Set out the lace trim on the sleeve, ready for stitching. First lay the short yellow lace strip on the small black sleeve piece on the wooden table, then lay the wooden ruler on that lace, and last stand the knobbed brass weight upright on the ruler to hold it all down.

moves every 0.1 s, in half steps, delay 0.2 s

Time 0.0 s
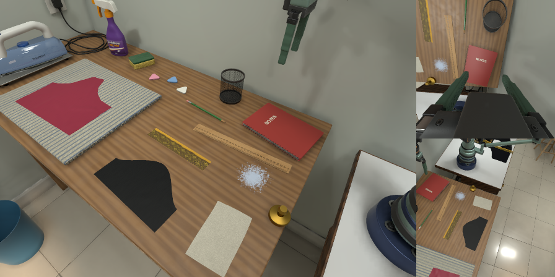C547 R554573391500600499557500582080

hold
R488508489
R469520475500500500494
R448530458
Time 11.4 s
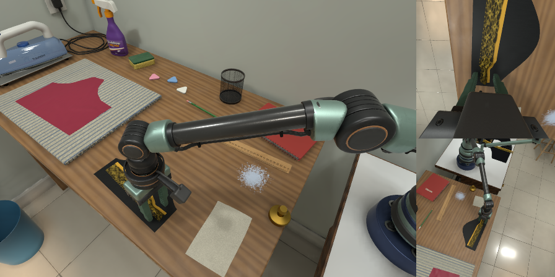C547 R473624307498600500563501578036

R561452532
R577468539500496498504
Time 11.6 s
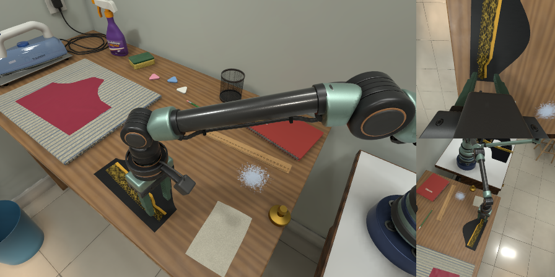C547 R476618309497600500563501578039

R590486548500496498500
R599498552500494498504
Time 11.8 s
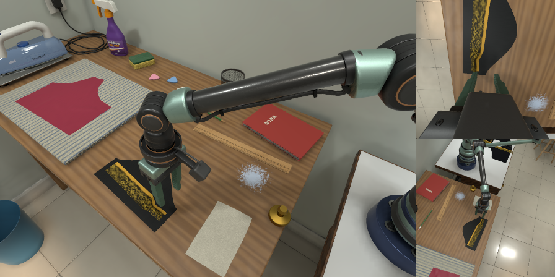C547 R484614313497600500562501579043

R603502555501494496500
R603502555499494496504
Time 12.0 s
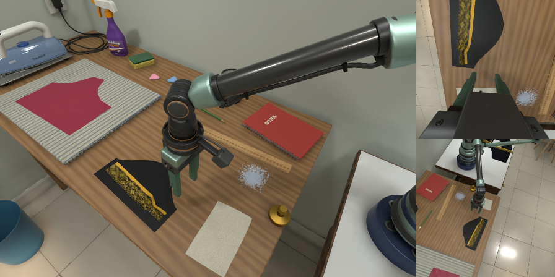C547 R491614317497600500561501579047

R603502555501494496500
R603502553500494498503
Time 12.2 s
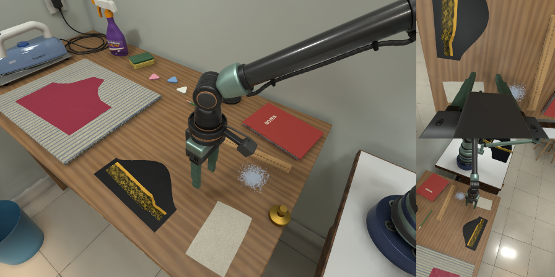C547 R505614325498600500558501581051

R603502555
R601504555498496498504
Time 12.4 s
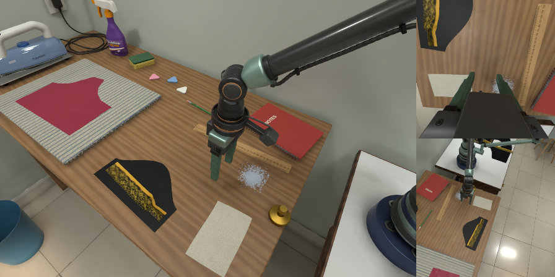C547 R515614330498600501556501583054

R599506554499494496500
R592516549498494498500
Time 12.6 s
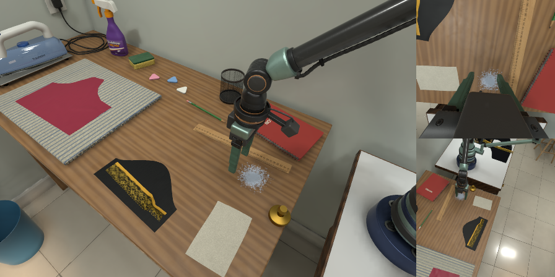C547 R523614335498600501556500583058

R577532541
R557542531500498498500
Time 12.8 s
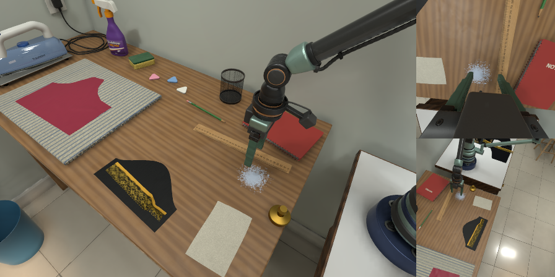C547 R533614340499600500554500584058

R537546518
R518536510500500500503
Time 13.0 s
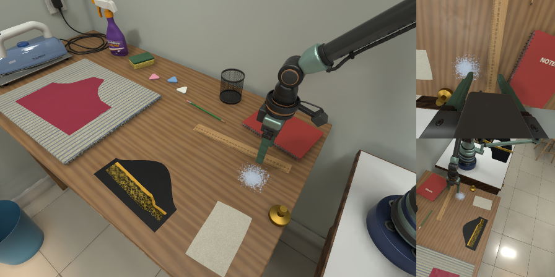C547 R541618344499600501553500585058

R505518503500500500500
hold
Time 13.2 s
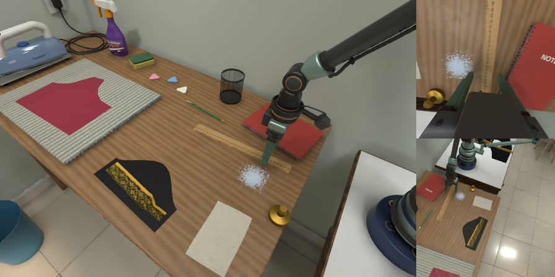C547 R544623346499600500553500585058

hold
R500500500
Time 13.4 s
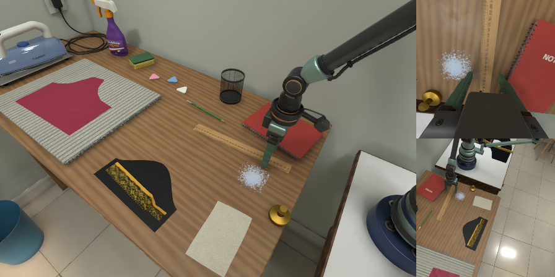C547 R544624346499600500553500585061

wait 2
R500514500500500500495
R500524500
R500520500
